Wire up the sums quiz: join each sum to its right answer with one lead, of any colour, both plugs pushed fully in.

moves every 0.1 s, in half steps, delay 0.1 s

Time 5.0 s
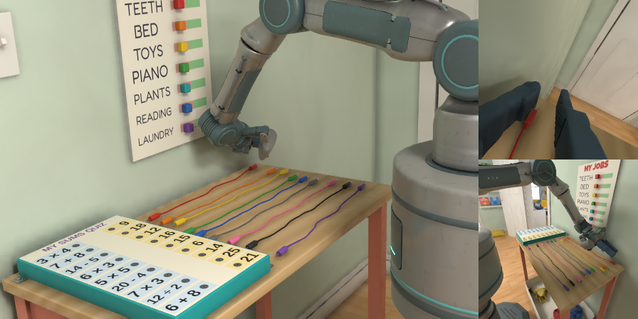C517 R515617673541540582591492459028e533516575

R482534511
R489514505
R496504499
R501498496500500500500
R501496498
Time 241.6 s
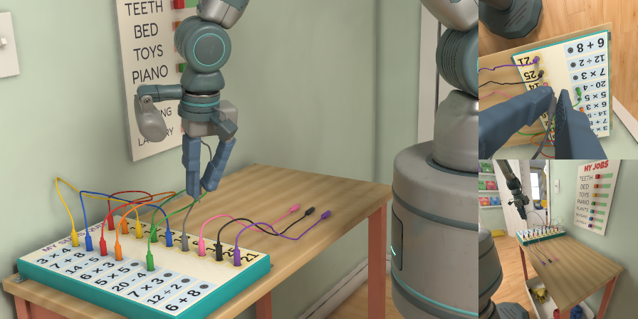C517 R482590503489598514408495462010e549450500

R484514471512520505500
R484520471514522505500
R484526471516526504500
R484536473515528502500
R487552481517530502500
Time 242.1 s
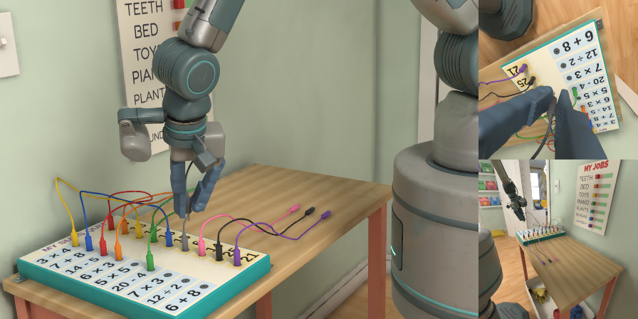C517 R478595495490595529402496481010e541456491

R489566489517528502500
R492574492513520503500
R496570495506510500500
R499554498
R500536500
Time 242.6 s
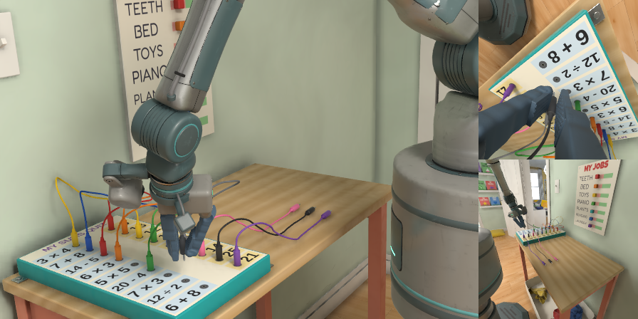C517 R475614492496592540400497498010e526473481

R502518501499500502500
hold
hold
hold
hold
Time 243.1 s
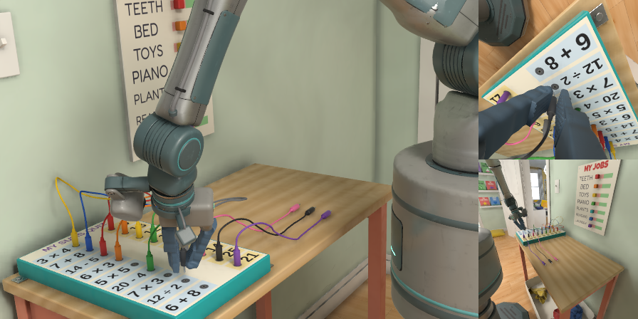C517 R475617492495592539400496498010e525475481

hold
R503498503
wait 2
R502496501
hold
R502498501
R501508502
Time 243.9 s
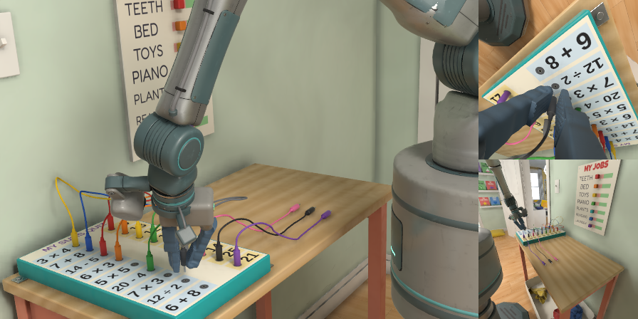C517 R475617492495592539400496498010e525474481

R499518504499500502500
R501518504
R502512501
R502510499
R501512502
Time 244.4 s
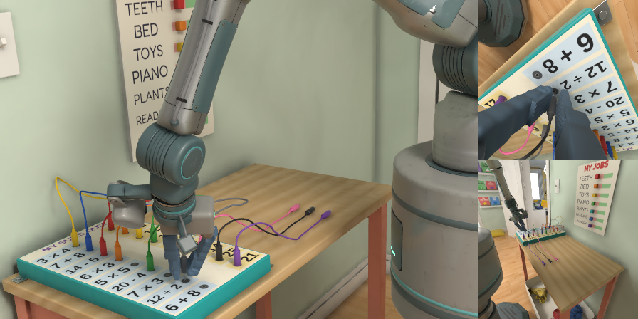C517 R475621493495592539400495498010e523477481

R501508502
hold
hold
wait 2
R502506499
R502512499
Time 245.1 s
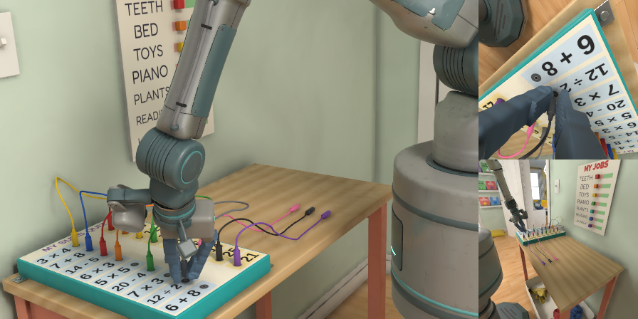C517 R475622493495592539400495498010e522478480

hold
hold
R501500502
R501498502498500501510
R501496502500500500508
hold
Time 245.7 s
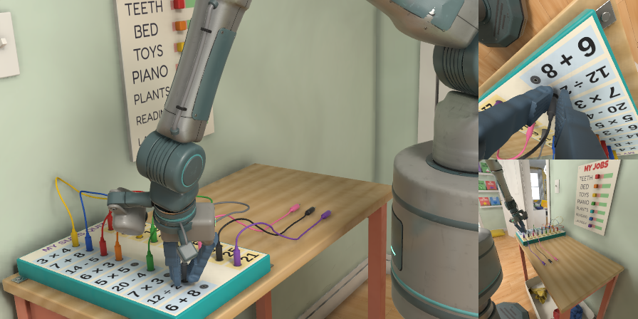C517 R475623493495592539400495498010e522479480

hold
R503496503
R501490518507500496500
R501484535512500491500
R503484532510500491500
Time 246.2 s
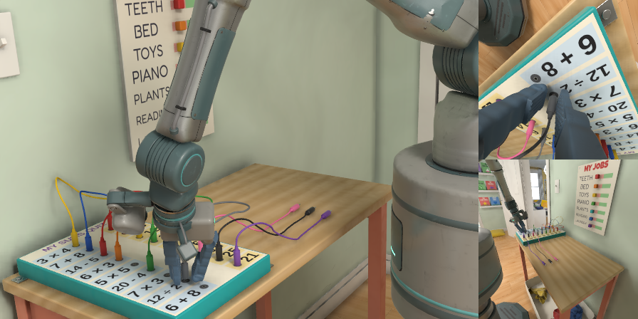C517 R475622494496591541400496498018e522479480

R504490522
hold
hold
R502498501501500502482
hold
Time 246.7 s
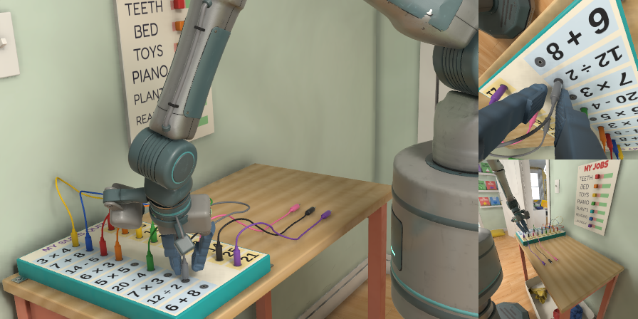C517 R475621498499589545400501497018e521479482

R502496501
hold
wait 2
R502498501
R502504501
R502514501
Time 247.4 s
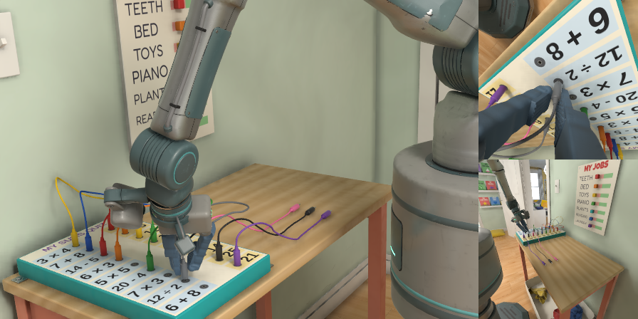C517 R475621499499589545400500497011e521479482

R502522501
R502526501
R502520501
hold
hold
R502510499
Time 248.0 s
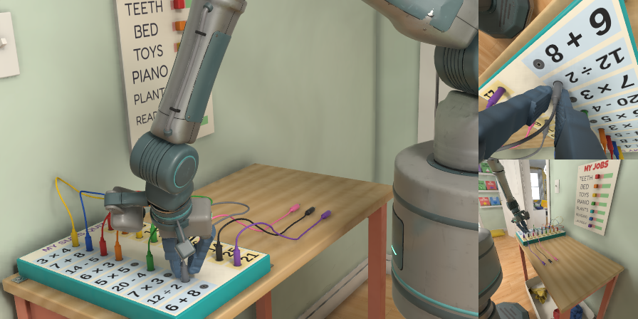C517 R475622499499589545400500497011e520481481

R502504499500500500510
R502502499500500500507
hold
hold
R502492501
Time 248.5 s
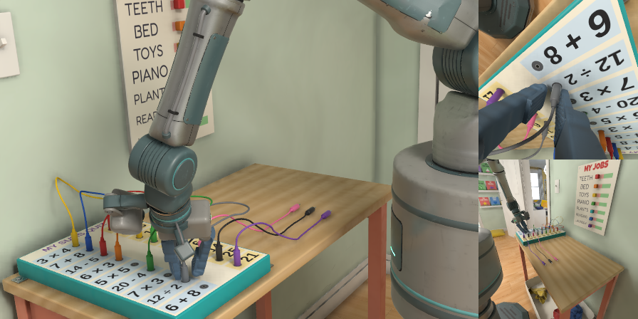C517 R474623498499589545400500497018e520481481

R500470500
R499446498498498501500
R498426494490486501500
R498420494484474500500
R499424498481470499500
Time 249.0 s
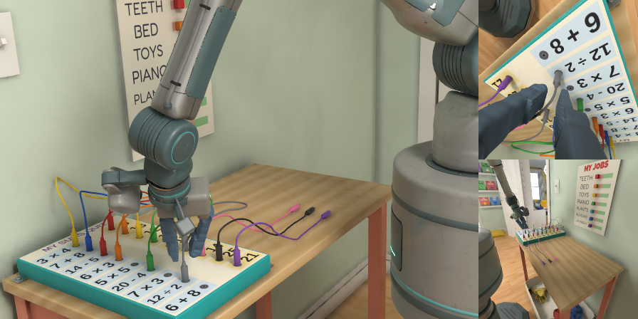C517 R474612497496591541400500491018e525474483

R502436501481470497500
R506446507481472497500
R509452512482472496510
R513460517484474496500
R516468521486476495500
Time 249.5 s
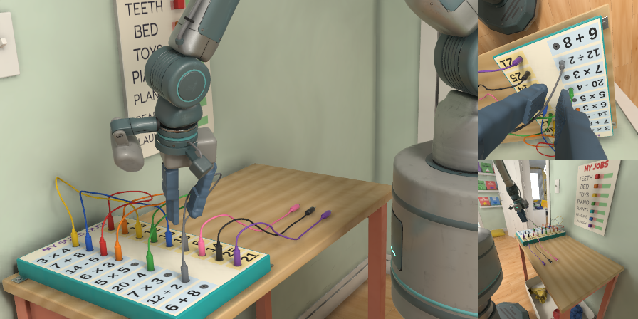C517 R475597498490597524406498466018e538459492

R519474524486480495500
R519478526488480495500
R520484528488480493500
R521488530488480493500
R523492531488480493500
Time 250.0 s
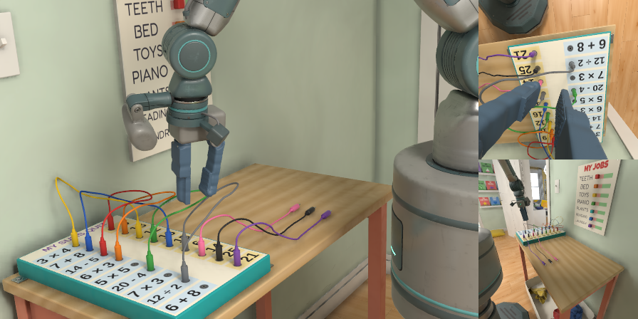C517 R479592505491599511414498449028e544453500

R523494531490478492500
R523496531490478492500
R523498533490478492500
R526498536487476491500
R529498540487474489500
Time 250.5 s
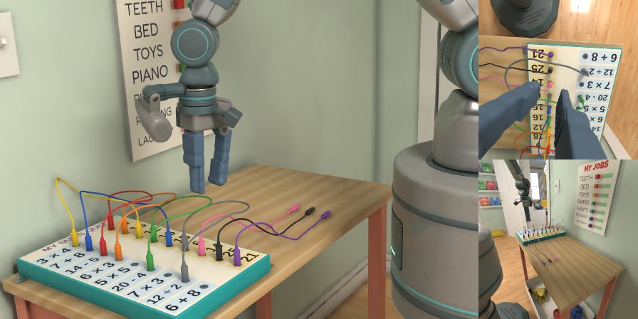C517 R485591514498600498427497432028e547451509

R531498544486470487500
R533498547488468487500
R535498551488466485500
R537498552487466483500
R537498552489466482500
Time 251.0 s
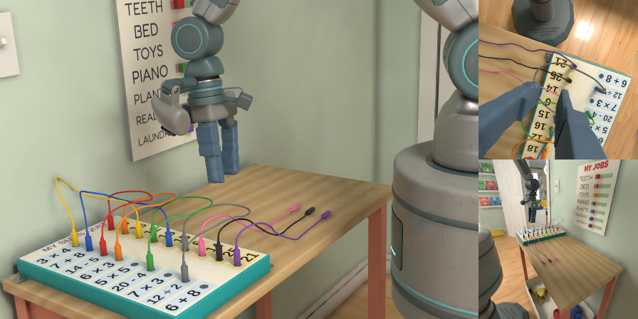C517 R492591525511599488445496416028e546453517

R537498552491466482500
R537496552490466480500
R539498554492466479500
R538498554494464479500
R537498552494464479500
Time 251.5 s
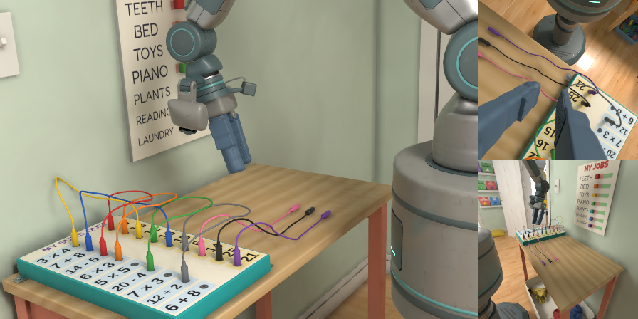C517 R502591539531594486472495404028e542458525

R537498552496466478500
R538500554498466478500
R537502552499466480500
R537506552501466479500
R537510552502466479500
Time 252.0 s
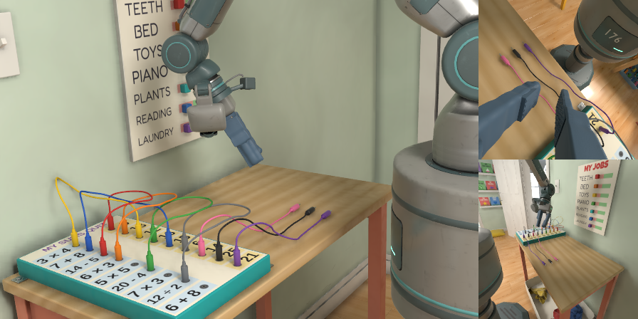C517 R511591553551586495502493400028e537463531

R535514553502464477500
R533520551504464478500
R532524549507466479500
R531528545507466479500
R531530545507464479500
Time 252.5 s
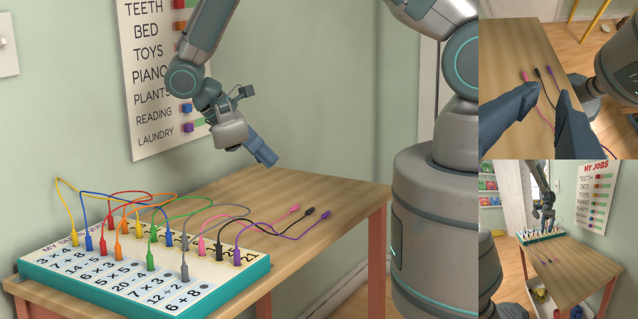C517 R519597567565574515531493405028e531471534

R529534544509464479500
R526536543509464481500
R525540539512466482500
R525540539512466482500
R523540539514464484500
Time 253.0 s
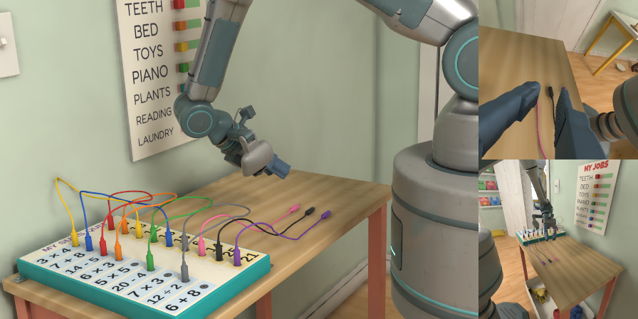C517 R526606578568560541557491418028e523481535

R523540539514464484500
R523542537515464486500
R522544535515466486500
R519542530513470488500
R515538525512474491500
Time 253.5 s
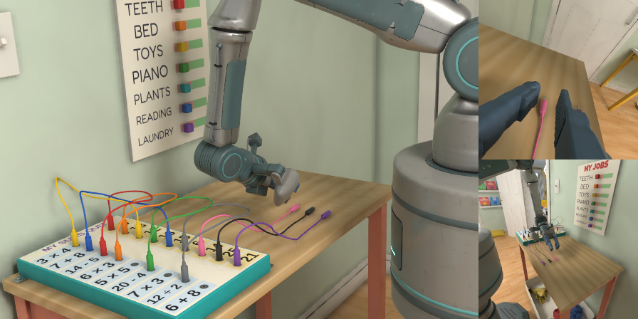C517 R531618588559545567578490438028e516495536

R512534520509482495500
R510528514506490498500
R506516509
hold
hold
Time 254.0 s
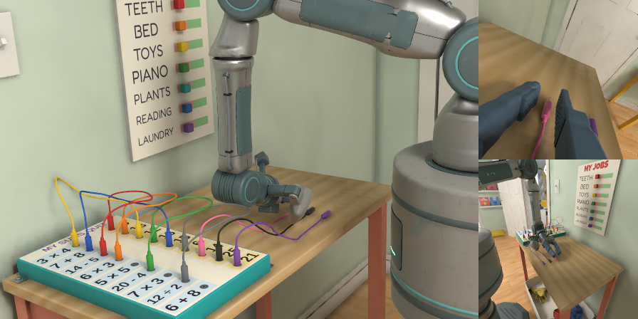C517 R533625592553539576584490447028e512505538

hold
hold
hold
R501498496
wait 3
R503502503500502500490
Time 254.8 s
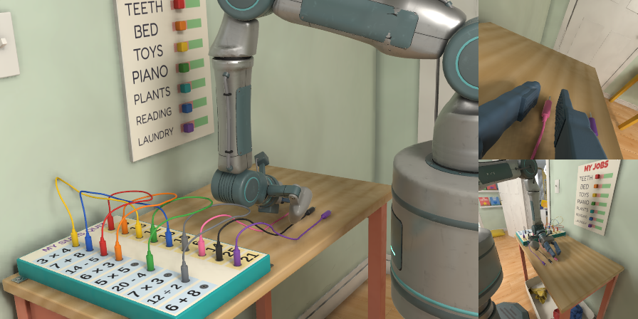C517 R533625592553539576584491447028e512505538

R504508505
R506514507
R505518505
R505516503
R502512499
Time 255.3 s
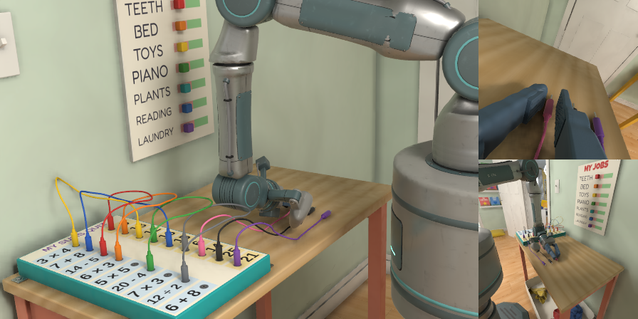C517 R534629594553539575583490446018e511509540

R501506498
R499502498
hold
R500498500500500500482
hold
R501498498
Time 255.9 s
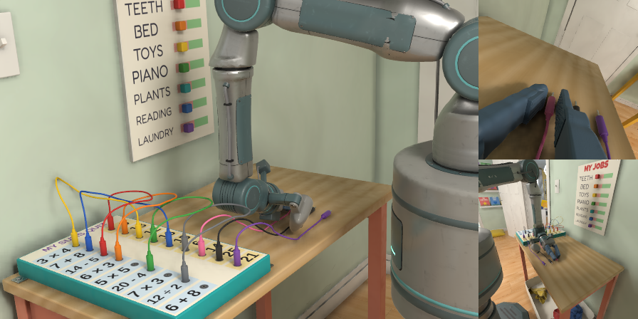C517 R534630594553539575583491446011e511510540

hold
hold
hold
R499480488497506503500
R496460478493514504500
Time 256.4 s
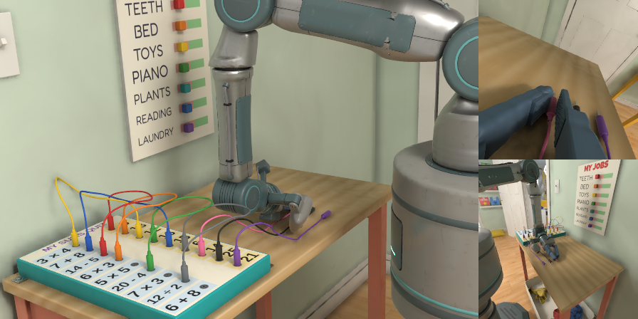C517 R534630593554539575583490446010e511510540

R494444471488524509500
R495442468487532512500
R495442468485536514500
R494446469485536514500
R494446469488536516500
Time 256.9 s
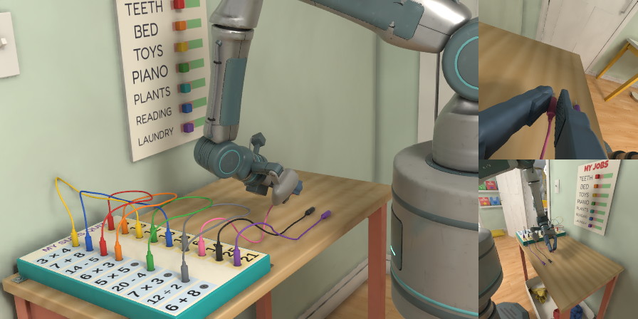C517 R532617586565552556569491428010e517494538

R495444466488536516500
R495444466488536518500
R492444465488536518500
R492446465491536519500
R490446463493536519500
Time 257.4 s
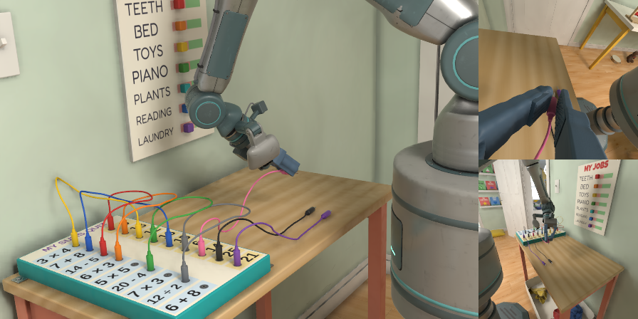C517 R530603578569567528545491411010e527478539

R488448458493536519500
R485452454495536518500
R482458451495536520500
R480462448497534519500
R478466442498534521500
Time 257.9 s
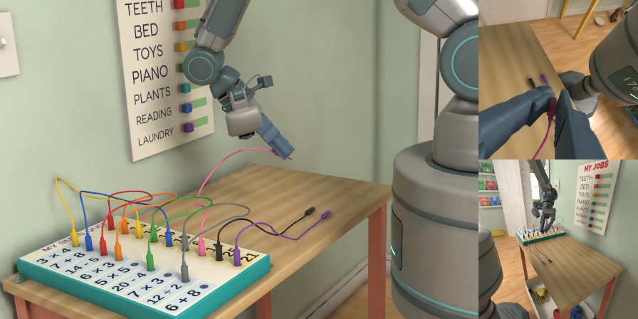C517 R526591567561579504517492402010e538466537

R477472438498536521500
R474478436499536521500
R472482437501536520500
R472486435501534520500
R472490435503534520500
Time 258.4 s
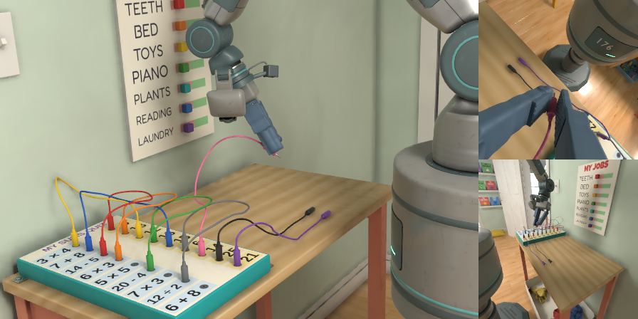C517 R519586551545589488487493401010e546456532

R470492436506536521500
R470492436506536521500
R470494436506534521500
R470496436507534519500
R468498436509536518500
